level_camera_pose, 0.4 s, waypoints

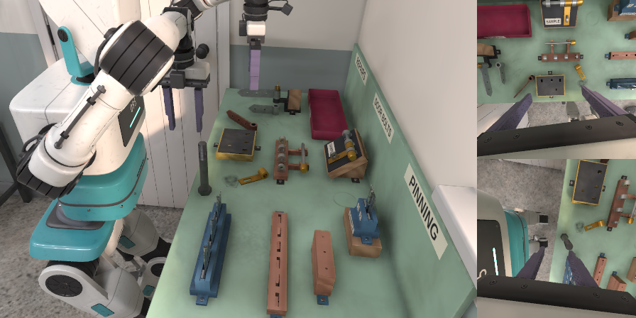R -130 463 795, 0 100 0, 99 0 -12, 60. L 50 411 1001, 0 100 0, 0 0 -100, 128. Base. Camera 1545, 1 58 81, 100 -2 0
R467616449500600500599500488060 L513603500500600500500500400128 B500500500

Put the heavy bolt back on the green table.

done
